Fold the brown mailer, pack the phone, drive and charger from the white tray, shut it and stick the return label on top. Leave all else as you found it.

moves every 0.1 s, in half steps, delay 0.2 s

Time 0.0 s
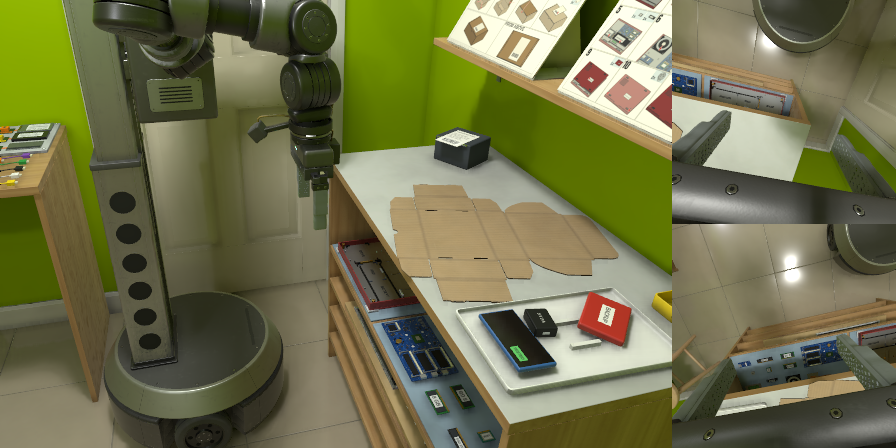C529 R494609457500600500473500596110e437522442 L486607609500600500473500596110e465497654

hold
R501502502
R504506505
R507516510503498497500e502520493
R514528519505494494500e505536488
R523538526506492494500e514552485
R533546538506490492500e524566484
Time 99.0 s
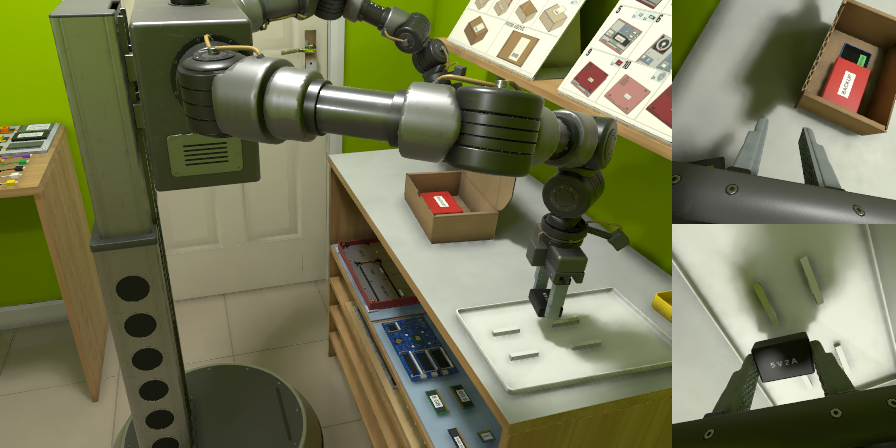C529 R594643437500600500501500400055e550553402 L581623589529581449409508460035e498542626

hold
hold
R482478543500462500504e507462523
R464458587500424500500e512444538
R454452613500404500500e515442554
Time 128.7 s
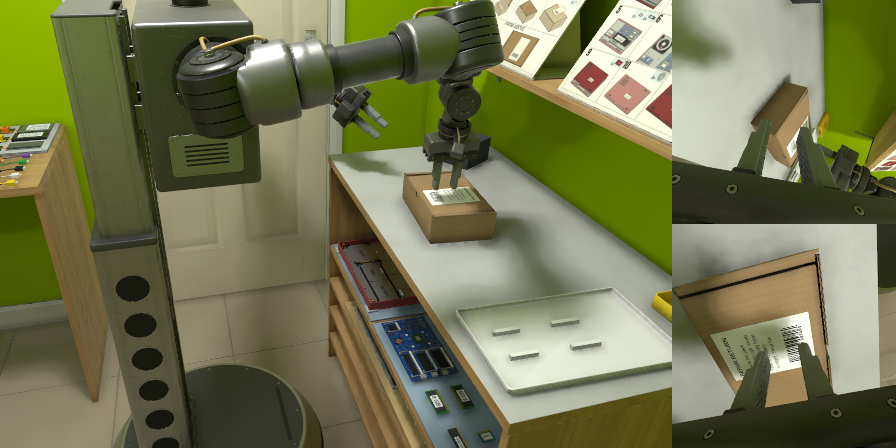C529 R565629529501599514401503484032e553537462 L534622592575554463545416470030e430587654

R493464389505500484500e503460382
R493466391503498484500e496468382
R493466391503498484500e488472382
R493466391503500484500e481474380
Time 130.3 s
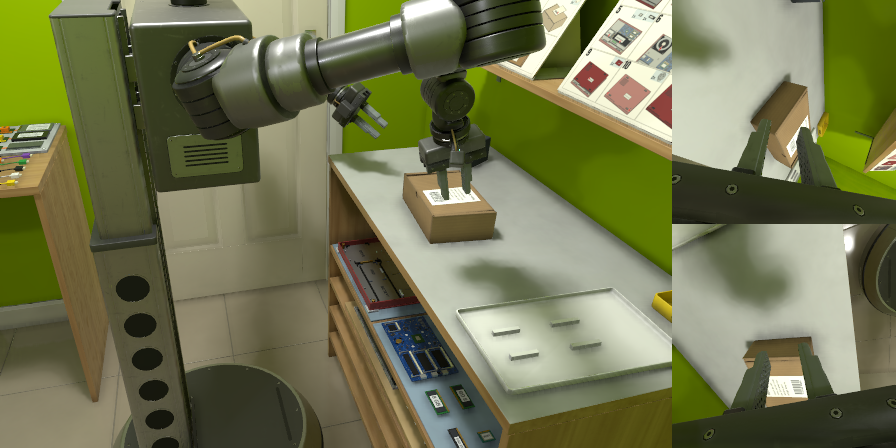C529 R562615487522595521405526484032e550524417 L534622592576554463545416469030e430587654

hold
hold
hold
hold
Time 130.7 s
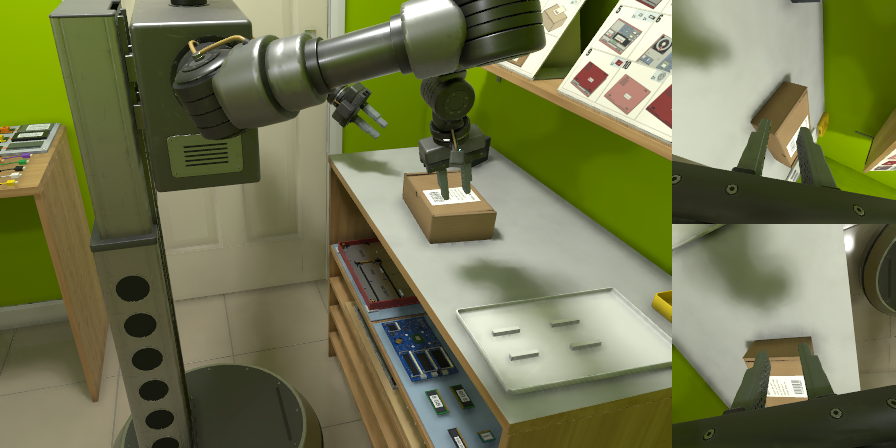C529 R562615487522595521405526484032e550524417 L534622592576554463545416469030e430587654

hold
hold
hold
hold
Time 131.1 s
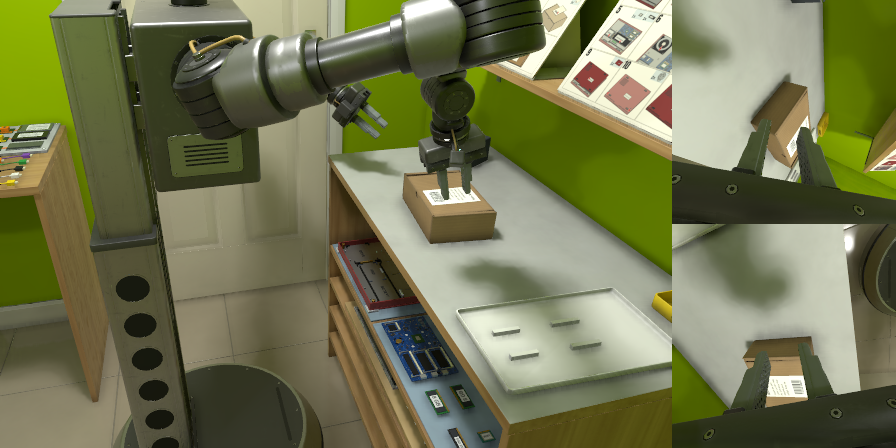C529 R562615487522595521405526484032e550524417 L534622592576554463545416469030e430587654

done
